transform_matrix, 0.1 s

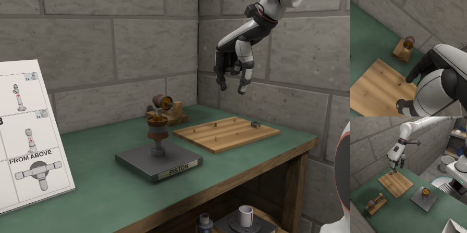R 693 -177 924, 1 1 -100, 94 33 1, 26, tips 21 33 177, 22 100 178, 9 62 105, -14 57 94, -30 55 85. Base. Camera -91 280 1095, 90 -32 -28, -34 -94 -1
matrix: -0.328 0.945 0.006 0.693 0.945 0.328 0.009 -0.177 0.007 0.009 -1.000 0.924; gripper: 0.026; thumb: 0.021 0.033 0.177; index: 0.022 0.100 0.178; middle: 0.009 0.062 0.105; ring: -0.014 0.057 0.094; little: -0.030 0.055 0.085
base: 0.000 0.000 0.000

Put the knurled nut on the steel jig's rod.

matrix: -0.372 0.928 0.010 0.709 0.928 0.372 0.002 -0.226 -0.002 0.010 -1.000 0.911; index: 0.021 0.099 0.178; middle: 0.009 0.062 0.106
